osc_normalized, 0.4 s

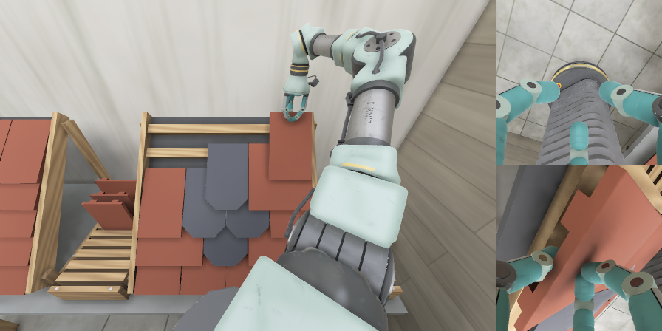R 303 -705 1276, 0 1 -100, -56 83 1, 15, tips 0 -26 150, 4 9 146, -5 9 146. L 290 522 1167, 0 0 -100, 100 0 0, 40, tips 0 28 147, 24 -14 147, -24 -14 147. Base. Head -56 38. Camera 71 -70 1548, 45 -65 -61, -82 -57 0

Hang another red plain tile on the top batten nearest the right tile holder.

[0.042, -0.066, -0.104, -0.018, -0.004, -0.001, 0.57, 0.000, 0.003, -0.008, 0.000, 0.000, 0.000, 0.000, 0.000, 0.000, 0.003, -0.004, 0.001, 0.000, 0.000, 0.000, 0.43, 0.000, 0.000, 0.000, 0.000, 0.000, 0.000, 0.000, 0.000, 0.000, 0.000, 0.000, 0.000, 0.000, 0.000]
